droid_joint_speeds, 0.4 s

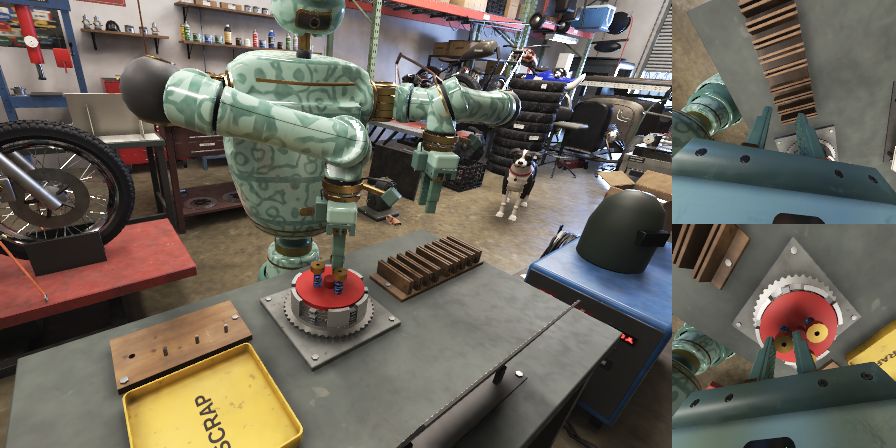R joints 106 21 -106 97 -111 91 -19, 468 -61 978, 1 0 -100, 92 -40 0, 24. L joints 100 44 -86 117 -124 116 107, 416 171 1041, -1 1 -100, 95 -31 -1, 34. Torso joints 332. Base. Camera 951 -299 1304, -81 39 -43, 40 91 6

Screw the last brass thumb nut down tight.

[-0.14, 0.03, 0.18, 0.00, -0.21, 0.20, 1.99, 1.00, 0.00, 0.00, 0.00, 0.00, 0.00, 0.00, 0.00, 0.69, 0.000, 0.000, 0.000, 0.000]
